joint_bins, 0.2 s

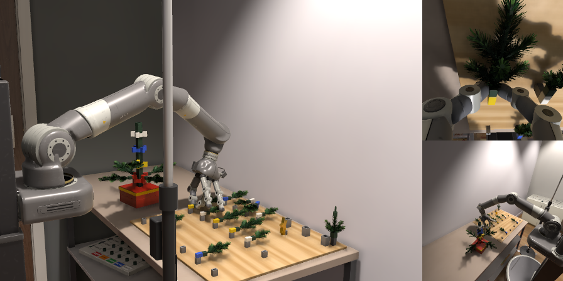R joints -14 65 7 61 -33 93 78, 629 187 805, -38 -11 -92, 10 -99 8, 9, tips 0 -17 177, 30 124 157, 0 16 179, -30 125 157. Torso joints 738. Base. Camera -204 -1408 1436, 48 85 -21, 87 -49 1

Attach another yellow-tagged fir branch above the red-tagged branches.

128 128 128 128 128 128 128 0 128 131 126 128 127 129 128 121 124 128 125 130 128 128 128 128
